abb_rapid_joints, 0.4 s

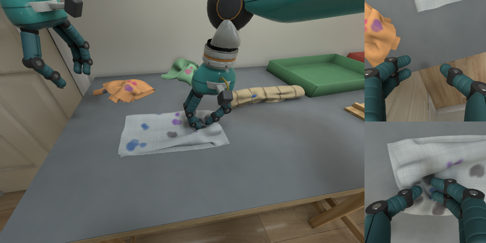R joints 70 41 -74 90 75 -75 -28, 462 -105 16, 1 8 -100, -1 100 8, 13, tips 0 -14 142, 12 17 146, -12 17 146. L joints 101 50 -103 82 -74 66 -153, 530 184 131, 1 0 -100, -94 34 -1, 45, tips 0 32 145, 12 -30 147, -12 -30 146. Torso joints 486. Base. Head -8 42. Camera 191 -11 269, 74 -10 -67, -14 -99 0
T_ROB_R: MoveAbsJ [70.4,41.5,-74.1,89.9,75.4,-74.6,-28.0], vmax, fine, tool0;
T_ROB_R: g_MoveTo 13.2;
T_ROB_R: Set_thumb [0.0,-13.7,142.3];
T_ROB_R: Set_index [11.5,16.5,145.7];
T_ROB_R: Set_middle [-11.5,16.8,145.7];
T_ROB_L: MoveAbsJ [100.7,50.1,-103.1,81.7,-73.8,66.1,-153.0], vmax, fine, tool0;
T_ROB_L: g_MoveTo 45.0;
T_ROB_L: Set_thumb [0.0,31.9,145.4];
T_ROB_L: Set_index [11.5,-30.2,146.7];
T_ROB_L: Set_middle [-11.5,-30.2,146.3];
Set_torso [485.9];
Set_base [0.0,0.0,0.0];
Set_head [-7.9,41.9];

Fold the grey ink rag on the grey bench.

T_ROB_R: MoveAbsJ [70.0,41.3,-73.8,89.7,75.5,-73.8,-28.3], vmax, fine, tool0;
T_ROB_R: g_MoveTo 27.5;
T_ROB_R: Set_thumb [0.0,-25.8,147.3];
T_ROB_R: Set_index [11.5,19.2,147.2];
T_ROB_R: Set_middle [-11.5,19.1,147.0];
T_ROB_L: MoveAbsJ [100.8,50.1,-103.1,81.6,-73.7,66.2,-153.0], vmax, fine, tool0;
T_ROB_L: g_MoveTo 45.6;
T_ROB_L: Set_thumb [0.0,31.8,145.4];
T_ROB_L: Set_index [11.5,-30.6,146.8];
T_ROB_L: Set_middle [-11.5,-30.4,146.4];
Set_base [0.1,-0.2,0.0];
